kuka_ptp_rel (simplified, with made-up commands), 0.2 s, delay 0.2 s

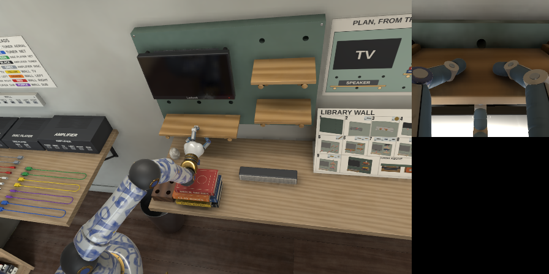R joints 43 58 18 100 -37 -64 -59, 718 -219 212, 100 1 3, -3 87 49, 35, tips 0 -30 147, 21 16 147, -17 10 138. Torso joints 485. Base. Camera -163 -620 1186, 63 27 -73, 20 -96 -18

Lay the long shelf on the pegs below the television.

GRIP(46.4)
SET_thumb({thumb_x 0.0, thumb_y 1.1, thumb_z -1.0})
SET_index({index_x 3.9, index_y -2.4, index_z -1.5})
SET_middle({middle_x -6.9, middle_y 4.2, middle_z -0.5})
